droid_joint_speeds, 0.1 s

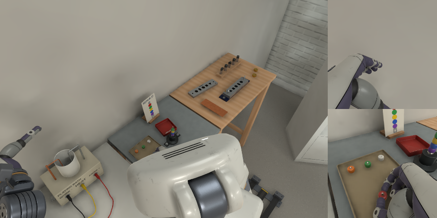R joints -24 12 13 105 -3 -38 74, 424 -392 7, 49 27 -83, 48 -88 0, 6, tips 18 32 106, 18 60 109, 6 44 67, -10 41 60, -22 40 54. L joints 54 22 -33 129 12 -71 119, 555 24 621, 51 -86 -3, -85 -50 -16, 96, tips 15 12 123, 21 -106 124, 4 -106 125, -13 -107 122, -28 -104 102. Torso joints 900. Base. Camera 22 145 1098, 37 -58 -73, -85 -53 0

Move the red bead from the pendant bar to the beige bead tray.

[0.00, 0.02, 0.01, 0.00, 0.02, -0.01, 0.00, 0.97, 0.000, 0.000, 0.000, -0.003, 0.016, 0.010, 0.000, 0.000, 0.000, 0.000, 0.000, 0.000, 0.000, 0.000, 0.000, 0.01, -0.01, -0.01, 0.00, -0.01, -0.01, 0.00, 0.00, 0.000, 0.000, 0.000, 0.000, 0.000, 0.000, 0.000, 0.000, 0.000, 0.000, 0.000, 0.000, 0.000, 0.000, 0.000, 0.000, 0.000, 0.000, 0.00]
